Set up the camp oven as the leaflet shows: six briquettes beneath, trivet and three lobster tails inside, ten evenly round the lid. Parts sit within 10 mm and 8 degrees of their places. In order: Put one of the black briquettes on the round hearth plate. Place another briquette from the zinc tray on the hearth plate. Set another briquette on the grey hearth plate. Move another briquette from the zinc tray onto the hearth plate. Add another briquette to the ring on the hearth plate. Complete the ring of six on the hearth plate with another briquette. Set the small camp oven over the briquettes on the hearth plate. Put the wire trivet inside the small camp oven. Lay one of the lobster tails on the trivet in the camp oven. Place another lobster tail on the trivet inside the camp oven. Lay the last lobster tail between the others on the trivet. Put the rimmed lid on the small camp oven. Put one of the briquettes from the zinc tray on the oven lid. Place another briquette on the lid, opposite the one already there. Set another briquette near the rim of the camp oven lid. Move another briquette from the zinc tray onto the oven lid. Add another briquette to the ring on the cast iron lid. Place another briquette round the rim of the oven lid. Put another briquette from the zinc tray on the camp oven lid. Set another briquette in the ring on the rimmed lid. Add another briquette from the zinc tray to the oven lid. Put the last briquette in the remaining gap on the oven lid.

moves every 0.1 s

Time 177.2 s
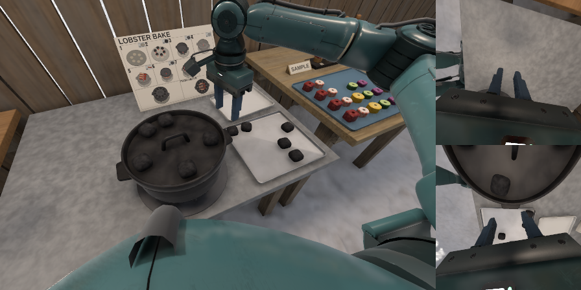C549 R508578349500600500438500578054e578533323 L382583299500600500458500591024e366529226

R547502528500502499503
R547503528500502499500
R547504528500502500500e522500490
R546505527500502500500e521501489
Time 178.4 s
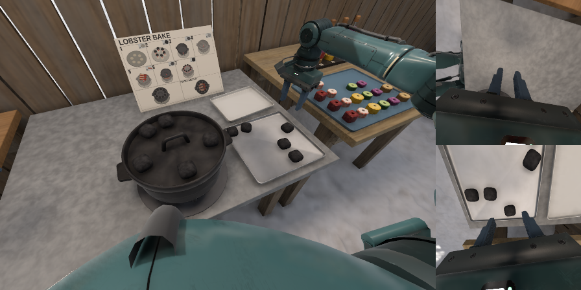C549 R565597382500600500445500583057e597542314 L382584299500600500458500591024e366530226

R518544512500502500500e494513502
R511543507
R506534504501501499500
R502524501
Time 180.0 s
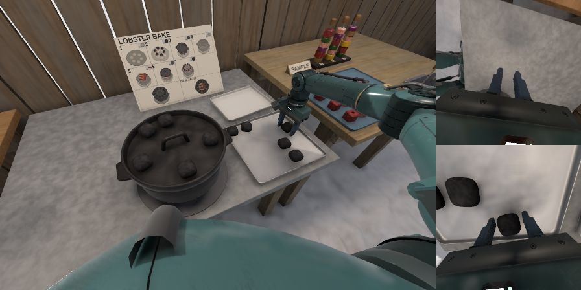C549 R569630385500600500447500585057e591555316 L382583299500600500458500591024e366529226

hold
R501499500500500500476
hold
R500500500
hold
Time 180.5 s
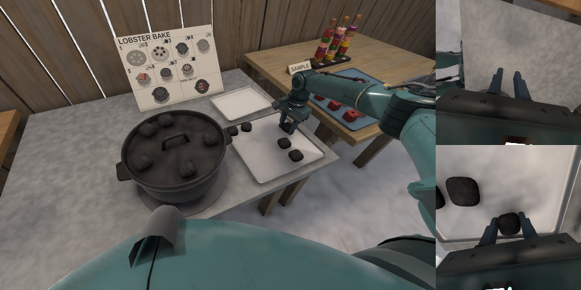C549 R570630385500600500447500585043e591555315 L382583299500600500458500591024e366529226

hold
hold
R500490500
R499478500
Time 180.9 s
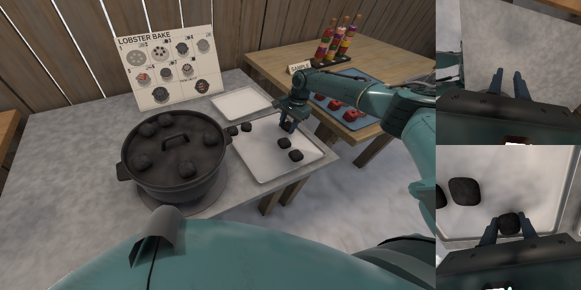C549 R570627385500600500447500585043e591554315 L382583299500600500458500591024e366529226

R497464499500502500500
R494456497500503500500e510479498
R490450495500504500500e508477500
R484449493499504500500e505479499
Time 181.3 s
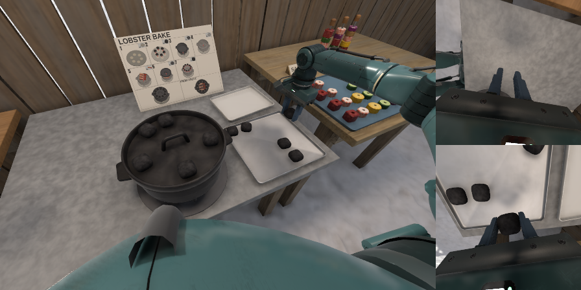C549 R566608383500600500451500587043e595546314 L382583299500600500458500591024e366529226

R478451491499504500500e502481500
R473454489500504500500e500482501
R468459486500504500500
R463464484499504500500
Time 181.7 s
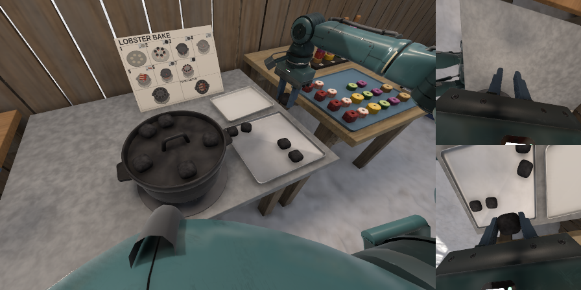C549 R554590378500600500457500590043e596539315 L382584299500600500458500591024e366529226

R458470482499504500500
R456475481500504500500
R454480480500504500500e483490509
R452484479500504500500e481489509
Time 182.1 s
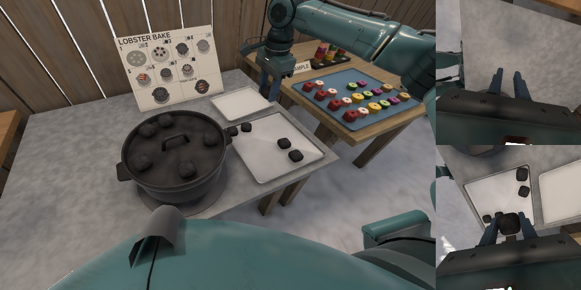C549 R535579370501600500462500593043e590535318 L382583299500600500458500591024e366529226

R451488478500504500500
R450491478500504501500
R449494478499504501500
R450496478499504500500
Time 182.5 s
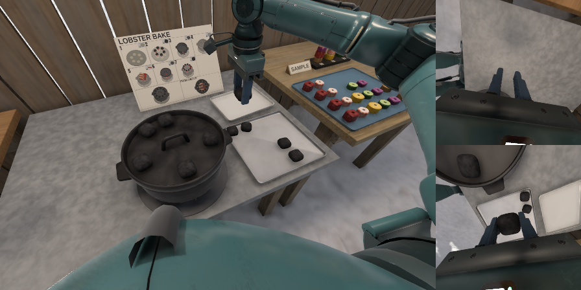C549 R513575360500600500468500595043e579532322 L382583299500600500458500591024e366529226

R449499478500504500500
R450500478500504500500e467496507
R450500478500504501500
R450499479500504500500
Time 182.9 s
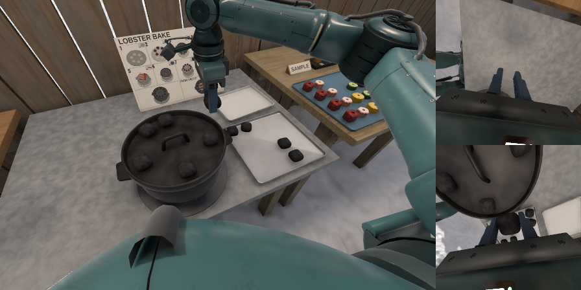C549 R492575351500600500473500596043e564531326 L382583299500600500458500591024e366529226

R450500478500504500500
R450500478500504500500
R449500478501504501500e457495497
R449500478501504501500
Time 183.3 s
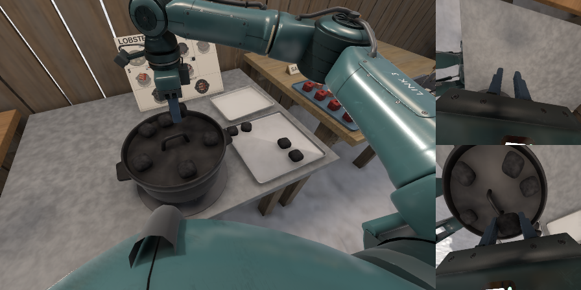C549 R470575342500600500479500598043e545530326 L382583299500600500458500591024e366529226

R450502479500504501500
R451505479500504500500
R454510480500503500500
R460514482500503500500
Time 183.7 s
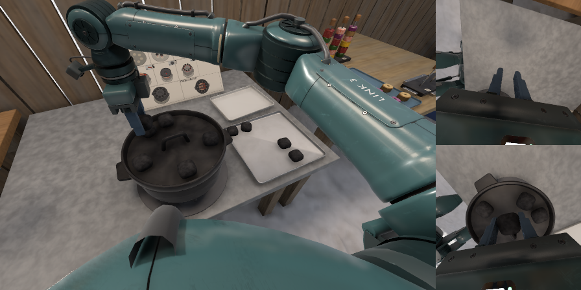C549 R450578333501600499485501599043e526531321 L382583299500600500458500591024e366529226

R474517489500503501500
R487516495
R495511498
hold
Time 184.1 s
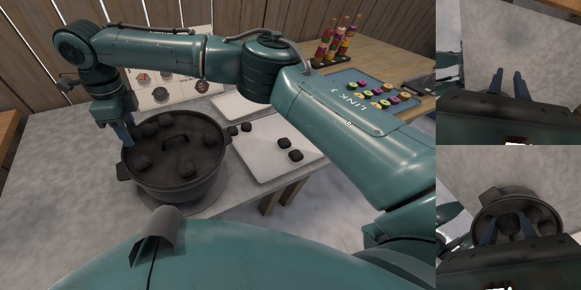C549 R445584331500600499487500599043e519534318 L382583299500600500458500591024e366529226

hold
hold
R501507501501501500500e501501501
R501515500e502502501
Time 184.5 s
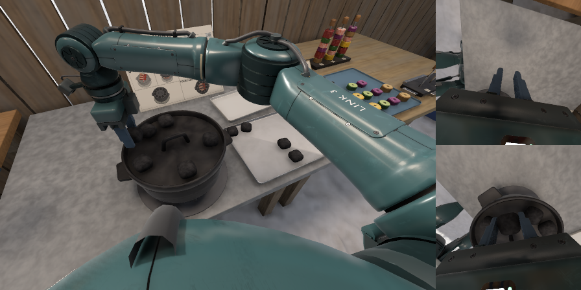C549 R445587331500600500488499599043e519535319 L382584299500600500458500591024e366530226

R501520500e501507501
R500520500
R500516500
R500512500
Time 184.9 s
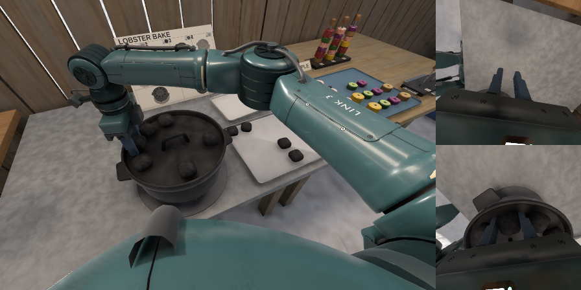C549 R445593331500600500488500599043e519538319 L382583299500600500458500591024e366529226

R500507500
R500503500500500500510
R500501500500500500508
hold
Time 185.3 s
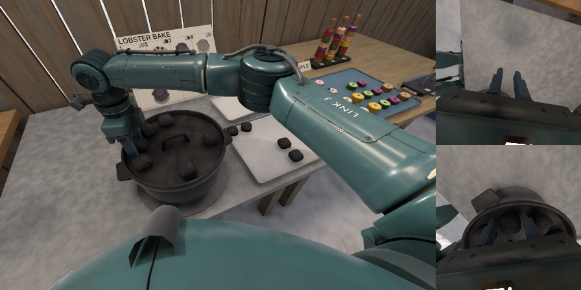C549 R445595331500600500488500599051e519539319 L382583299500600500458500591024e366529226

hold
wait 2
R500490500
R501479501
R508469503500499500500
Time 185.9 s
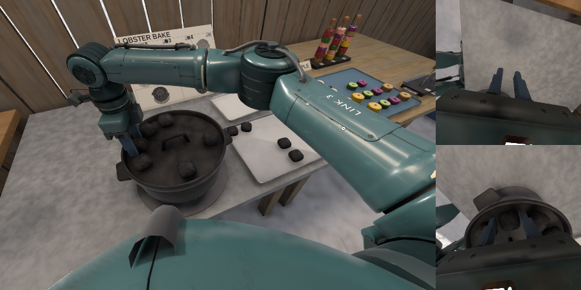C549 R445591331500600501488499599051e519537319 L382583299500600500458500591024e366529226

R517466505
R531471509500499500500
R543481512500498499500e541490514
R550491514e548493513
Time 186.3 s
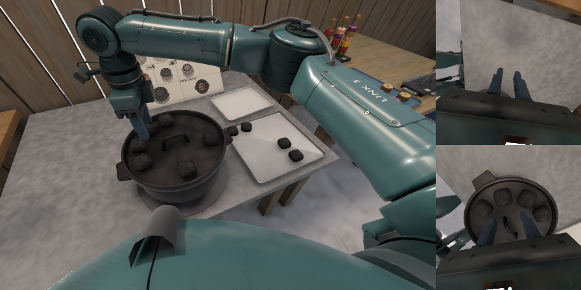C549 R457579334500600501485499599051e531532323 L382583299500600500458500591024e366529226

R552496515499498500503
R552499515499498500500
R551500515
R552501515500498499500
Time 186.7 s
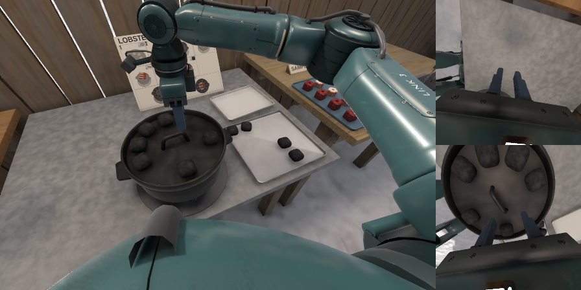C549 R479577340500600500483500599054e552531327 L382582299500600500458500591024e366529226

R552500515e546501498
R551500514500498500500e545500495
R551501514500498500500e543499492
R552502515
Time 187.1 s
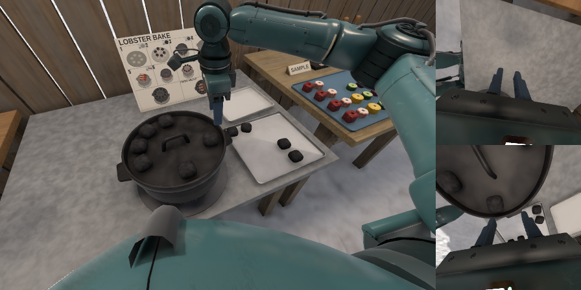C549 R501578347500600501480499598054e572533325 L382584299500600500458500591024e366530226

R551501515499498500500
R550502515
R551506515500498499500
R550509515500498499500
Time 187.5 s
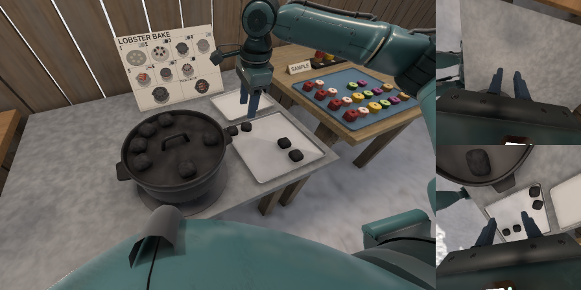C549 R523579353500600500478500597054e589534318 L382583299500600500458500591024e366529226

R550512514500498500503e531503482
R548516514
R547520514500499500500
R544526513500498499500
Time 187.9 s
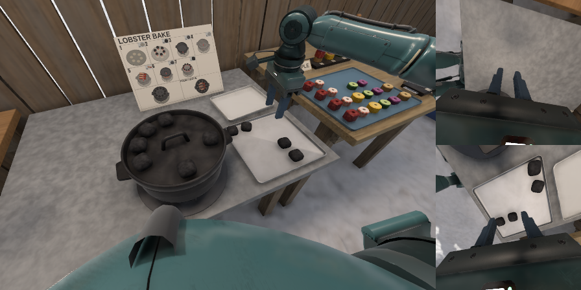C549 R544585359499600500475500597054e601537311 L382583299500600500458500591024e366529226

R540532511500498499500
R534539509500498500500
R528544508500498500500
R519544506
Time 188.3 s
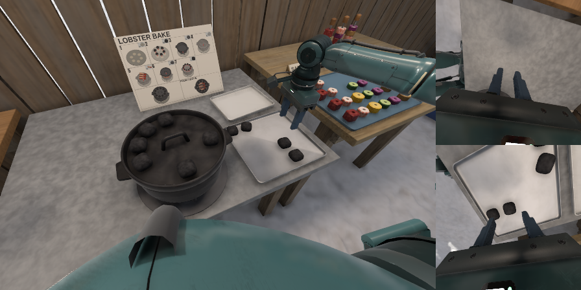C549 R558601363500600500472500596057e607542306 L382583299500600500458500591024e366529226

R512543503501499500500e501510498
R505534501501499500500
R503523501500499500500
R500512500
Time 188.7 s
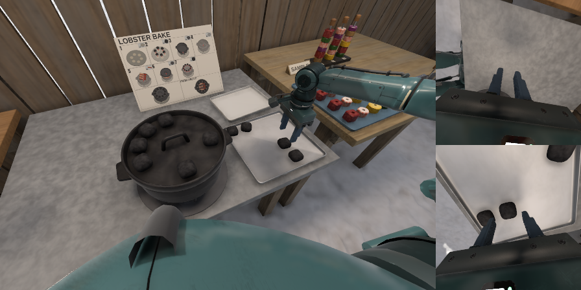C549 R562617364500600500471500596057e607546306 L382583299500600500458500591024e366529226

hold
hold
hold
R501507501
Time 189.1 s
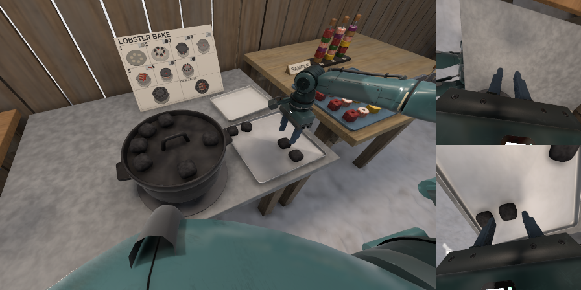C549 R562617364500600500471500596057e607547306 L382583299500600500458500591024e366529226

R502514501
R502521501
R501522500
R500520500
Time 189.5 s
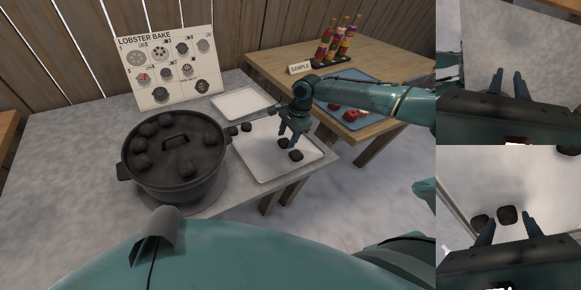C549 R563625364500600500471500596057e605550306 L382583299500600500458500591024e366529226

R500516500
R501509500
hold
hold
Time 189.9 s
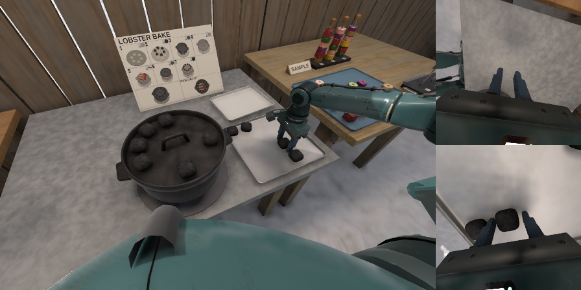C549 R563629365500600500471500596057e605551307 L382583299500600500458500591024e366529226

R500500500500500500476
hold
hold
hold
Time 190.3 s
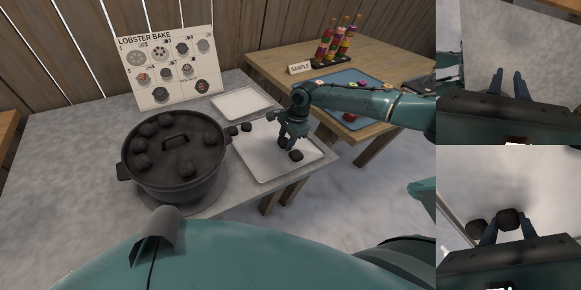C549 R563629365500600500471500596043e605551306 L382583299500600500458500591024e366529226

hold
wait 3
R499490500
R499479500
R498467499500502500500
